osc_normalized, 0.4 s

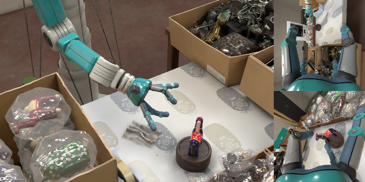R 503 -478 198, 93 -12 -35, -34 3 -94, 45, tips 0 -29 123, 96 0 108, 0 30 123, -95 0 110. L 399 115 338, 16 -88 -44, -91 4 -41, 126, tips 0 73 123, 73 0 123, 0 -73 123, -73 0 123. Camera 656 -1332 1054, -21 71 -67, 97 26 -2

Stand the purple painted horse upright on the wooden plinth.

done
